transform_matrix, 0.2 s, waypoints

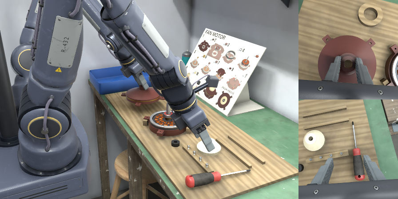R 438 -290 134, 47 -6 -88, -13 -99 0, 61. L 475 194 114, 47 5 -88, 12 -99 0, 29. Base. Camera 9 -875 568, 38 83 -41, 91 -42 0
right matrix: 0.875 -0.134 0.465 0.438 -0.118 -0.991 -0.063 -0.290 0.469 0.000 -0.883 0.134; gripper: 0.061
left matrix: 0.877 0.120 0.466 0.475 0.107 -0.993 0.054 0.194 0.469 0.003 -0.883 0.114; gripper: 0.029
base: 0.000 0.000 0.000

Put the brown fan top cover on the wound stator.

left matrix: 0.878 0.109 0.465 0.480 0.097 -0.994 0.051 0.181 0.468 0.000 -0.884 0.164; gripper: 0.000
base: 0.000 0.000 0.001
